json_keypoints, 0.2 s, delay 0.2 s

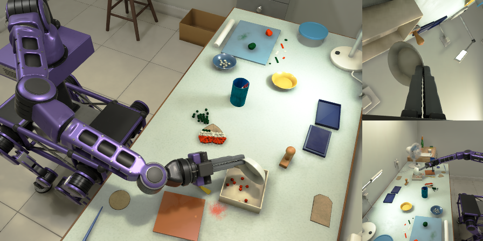R 782 -95 113, 69 71 -16, -49 62 61, 2. Camera 847 -571 828, -29 57 -77, 89 45 0
{"arm": {"points": [699.1, -180.0, 131.8, 787.0, -101.8, 106.1, 776.2, -88.2, 119.6]}}

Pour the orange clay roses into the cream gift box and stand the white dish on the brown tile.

{"arm": {"points": [695.2, -175.5, 162.2, 781.0, -105.1, 115.5, 772.1, -90.4, 125.7]}}
